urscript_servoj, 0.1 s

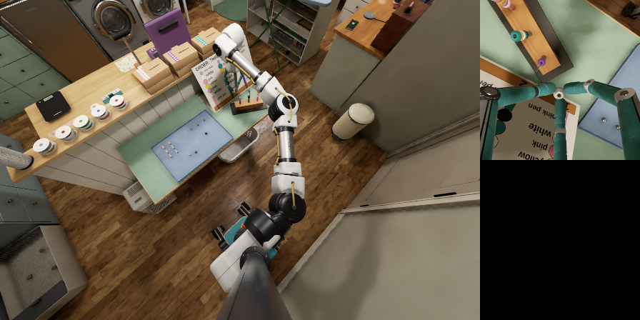R joints 107 47 -83 57 88 -106 -81, 695 -501 197, 0 1 -100, -2 100 1, 12, tips 0 -13 199, 10 6 199, -11 7 198. Torso joints 255. Base. Camera 129 -46 952, 27 -23 -93, -66 -75 0
servoj([1.8746, 0.8212, -1.4481, 0.9962, 1.5404, -1.8497, -1.4137])
rq_move(237)
set_thumb([0.000, -0.013, 0.199])
set_index([0.010, 0.006, 0.199])
set_middle([-0.011, 0.007, 0.198])
set_torso([0.255])
set_base([0.000, 0.000, 0.0000])

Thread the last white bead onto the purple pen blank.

servoj([1.8825, 0.7734, -1.4567, 0.8202, 1.4945, -1.8378, -1.5488])
rq_move(255)
set_thumb([0.000, -0.009, 0.198])
set_index([0.006, 0.004, 0.197])
set_middle([-0.006, 0.005, 0.197])
set_base([0.000, 0.000, 0.0001])
